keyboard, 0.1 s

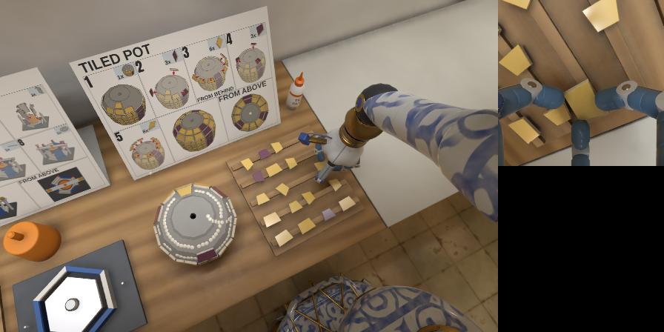R 225 663 293, -9 100 -4, 57 8 82, 30, tips 0 -25 133, 19 12 133, -18 10 132. Base. Camera 713, 5 91 40, 100 -5 0

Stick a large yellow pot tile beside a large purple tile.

> a19 r6 s10 k3 e7 j3 x15
